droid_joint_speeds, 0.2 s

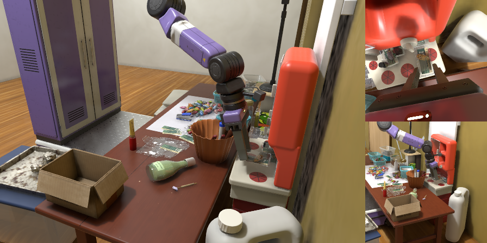R joints -71 -22 93 68 34 -55 -34, 640 -320 61, 31 -1 -95, 0 -100 1, 42. Torso joints 337. Camera 722 -1031 470, -34 84 -41, 92 38 2

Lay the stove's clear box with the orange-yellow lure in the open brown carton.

[0.83, -0.05, -0.33, 0.70, 0.04, -0.58, -0.18, 0.63, 0.000]
